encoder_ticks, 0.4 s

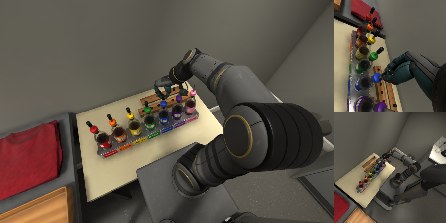R joints -14 -15 -34 128 32 53 -82, 373 -25 267, 0 1 -100, 71 70 1, 8, tips 12 27 104, 18 47 106, 3 47 105. Torso joints 534. Base. Camera 4 128 734, 51 -24 -83, -43 -90 0
1894,1872,1665,3507,2415,2647,1113,8,12,27,104,18,47,106,3,47,105,534,0,0,2048

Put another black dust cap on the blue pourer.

1896,1866,1670,3502,2407,2654,1125,20,13,20,105,18,56,106,3,55,105,534,0,0,2048
